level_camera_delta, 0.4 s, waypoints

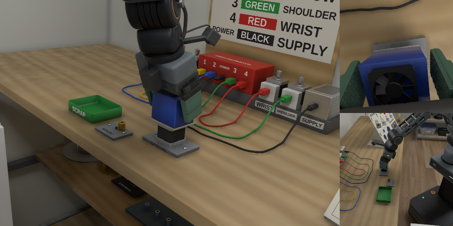R 25 230 646, 24 93 27, 70 3 -71, 80. Camera 1193, 3 36 93, 100 -7 0

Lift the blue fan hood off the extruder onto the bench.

R501501501500500500471
